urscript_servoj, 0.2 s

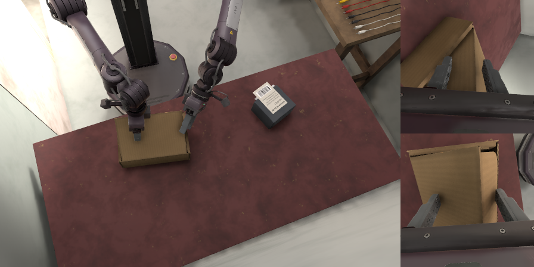R joints 41 -7 -20 50 -17 -91 134, 621 -66 961, 4 -13 -99, -99 12 -6, 85. L joints 45 32 -63 66 -29 -6 141, 663 97 948, 54 -52 -67, 49 -46 74, 47. Torso joints 896. Base. Camera 1054 10 1975, -33 12 -94, 25 97 3
servoj([0.7125, -0.1283, -0.3481, 0.8748, -0.2982, -1.5892, 2.3371]) # right
rq_move(59) # right
servoj([0.7848, 0.5561, -1.0956, 1.1535, -0.5111, -0.1112, 2.4529]) # left
rq_move(147) # left
set_torso([0.896])
set_base([0.000, 0.000, 0.0000])

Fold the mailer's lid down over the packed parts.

servoj([0.6795, -0.1035, -0.3966, 0.9051, -0.2821, -1.5309, 2.3553]) # right
rq_move(60) # right
servoj([0.7927, 0.6119, -1.0862, 1.1874, -0.5364, -0.0887, 2.4663]) # left
rq_move(107) # left
set_base([0.000, 0.000, 0.0004])
